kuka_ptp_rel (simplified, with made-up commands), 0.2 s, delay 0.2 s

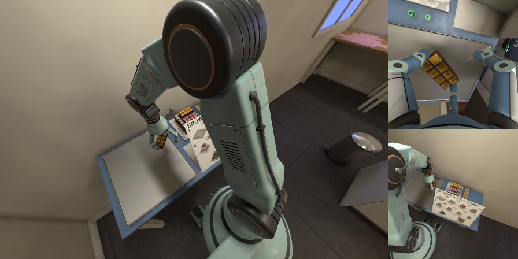R joints -13 18 111 -8 54 -144, 390 73 157, -14 -12 -98, -95 31 10, 93, tips 0 -58 147, 44 26 147, -48 28 146. Torso joints 279. Base. Camera 32 166 700, 48 -36 -80, -60 -80 0

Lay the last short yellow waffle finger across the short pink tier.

PTP_REL {A1 6.54, A2 2.65, A3 -4.70, A4 1.42, A5 3.07, A6 2.18}
GRIP(90.5)
